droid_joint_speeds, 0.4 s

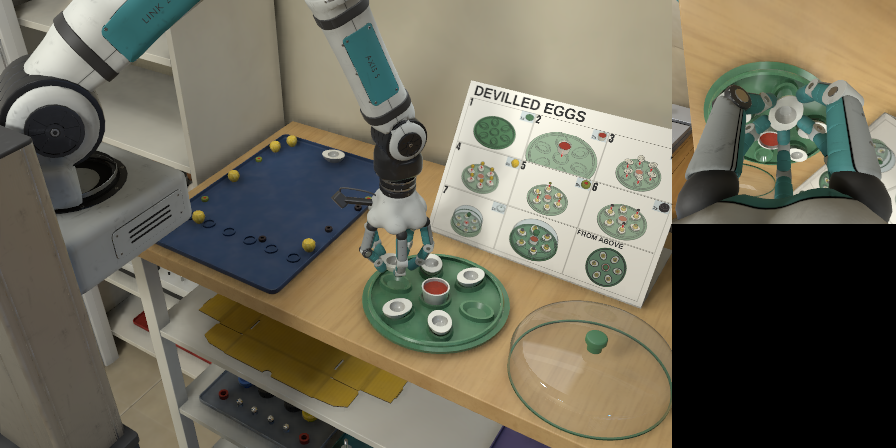R joints 33 48 109 0 23 -1, 466 -262 67, 0 0 -100, 84 -54 0, 36, tips 0 -27 147, 35 -11 146, 15 20 147, -16 21 147, -23 -8 146. Torso joints 863. Base. Camera -402 -757 867, 66 47 -58, 56 -83 -4

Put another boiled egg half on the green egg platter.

[0.01, 0.18, -0.10, -0.04, -0.08, -0.06, 0.86, 0.000, 0.000, 0.000, 0.002, -0.003, 0.001, 0.003, -0.002, 0.001, 0.000, 0.000, 0.000, 0.000, 0.000, 0.000, 0.000, 0.000, 0.000, 0.000]
